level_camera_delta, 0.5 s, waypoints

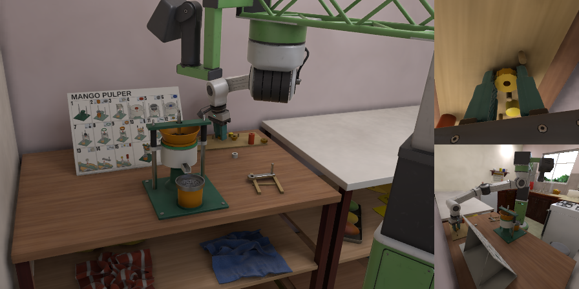R 44 678 1672, 12 99 10, -66 0 75, 28. Base. Camera 703, 2 40 92, 100 -4 0

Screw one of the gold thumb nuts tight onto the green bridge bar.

R495442491500494500472 B500500500
